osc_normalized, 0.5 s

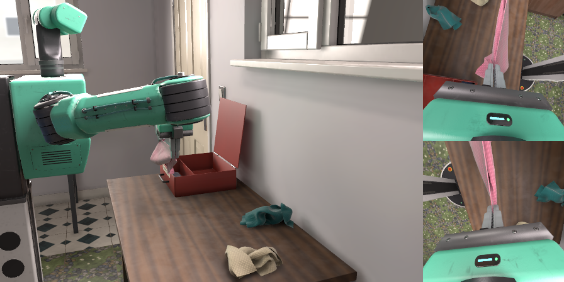R 416 -125 281, 0 21 -98, 100 0 0, 2. L 425 131 283, 1 -62 -78, -100 -1 0, 4. Base. Camera 130 -1332 618, 32 92 -23, 94 -33 -2

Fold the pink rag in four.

[-0.002, 0.062, 0.243, 0.206, 0.003, -0.004, 1.00, 0.003, -0.162, -0.266, -0.389, 0.005, -0.004, 1.00, 0.000, 0.000, 0.000]
